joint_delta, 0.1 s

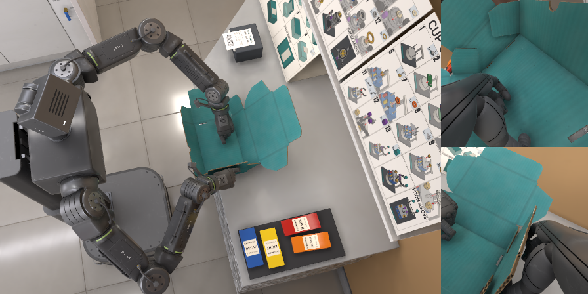R joints 29 47 -40 124 33 -66 60, 496 -130 85, 10 36 -93, 99 2 12, 32, tips 14 9 91, 13 70 92, 5 37 62, -8 33 56, -18 33 50. L joints 83 29 -110 80 116 -41 -52, 523 53 1, 1 6 -100, -4 100 6, 36, tips 13 -4 92, 13 -68 90, 5 -37 63, -8 -34 56, -18 -33 50. Torso joints 764. Base. Camera 395 -561 1534, 7 34 -94, 97 -23 -1

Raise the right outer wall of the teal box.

R540547516539578506427499t501500500i500499500m500500500r500500500l500500500 L488492496484499502494511t501503499i497483504m500500500r500500500l500500500 T499 B500500500
